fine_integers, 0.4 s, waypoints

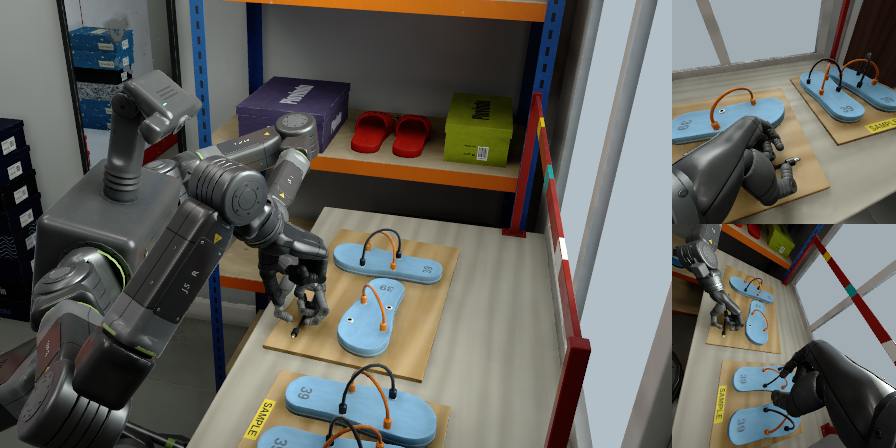R 427 -279 255, 0 0 -100, 67 74 0, 10, tips 15 29 124, 15 65 125, 6 44 74, -10 41 66, -22 39 59. L 408 -41 25, -10 -55 -83, -98 19 -1, 11, tips 17 -29 107, 17 -66 108, 6 -43 74, -10 -40 66, -21 -39 60. Base. Camera 537 -1055 766, -5 89 -45, 100 8 3
42666,-27868,25462,-11314,-29276,29,1049,1549,2896,12432,1525,6500,12515,638,4391,7427,-1011,4057,6568,-2161,3944,5937,40847,-4069,2537,16789,-20347,5287,1079,1709,-2869,10678,1736,-6569,10788,630,-4327,7413,-1002,-4016,6637,-2149,-3904,5999,0,0,0

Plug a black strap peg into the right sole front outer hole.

42661,-27884,25460,-11313,-29274,21,1074,1547,2906,12431,1512,6540,12540,632,4385,7366,-1016,4043,6538,-2125,3950,5899,40538,-4777,599,16792,-20346,5299,1059,1696,-2899,10592,1689,-6574,10787,627,-4329,7425,-1022,-3989,6560,-2128,-3906,6006,3,-4,-1
